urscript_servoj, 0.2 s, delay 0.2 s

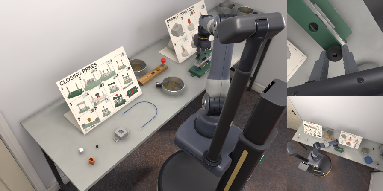R joints 44 26 85 0 69 -112, 371 -304 141, 0 0 -100, -93 38 0, 27. Torso joints 436. Base. Camera -281 839 1060, 50 -50 -71, -71 -71 0
servoj([0.7760, 0.4467, 1.4870, 0.0037, 1.2061, -1.9622])
rq_move(193)
set_torso([0.436])
set_base([0.000, 0.000, 0.0000])

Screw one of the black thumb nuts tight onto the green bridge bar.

servoj([0.7762, 0.4455, 1.4902, 0.0016, 1.2023, -1.0560])
rq_move(212)
set_base([0.000, 0.000, -0.0001])
